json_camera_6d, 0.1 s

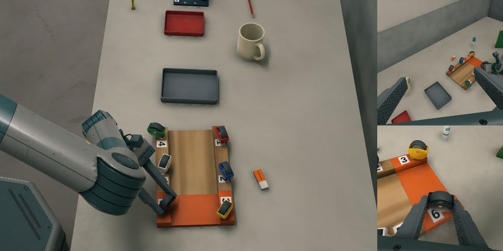R -62 196 1508, 59 73 33, -56 67 -49, 46. L -219 -500 1402, 68 70 19, -54 67 -51, 128. Camera 1392, 3 -58 -81
{"right": {"position": [-0.062, 0.196, 1.508], "rotation": [0.581, -0.111, -0.806, -0.556, 0.669, -0.493], "gripper": 0.046}, "left": {"position": [-0.219, -0.500, 1.402], "rotation": [0.486, -0.247, -0.839, -0.544, 0.666, -0.511], "gripper": 0.128}}

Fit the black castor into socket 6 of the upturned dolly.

{"right": {"position": [-0.062, 0.196, 1.508], "rotation": [0.580, -0.104, -0.808, -0.556, 0.674, -0.486], "gripper": 0.058}, "left": {"position": [-0.219, -0.500, 1.402], "rotation": [0.484, -0.247, -0.839, -0.544, 0.667, -0.510], "gripper": 0.128}}
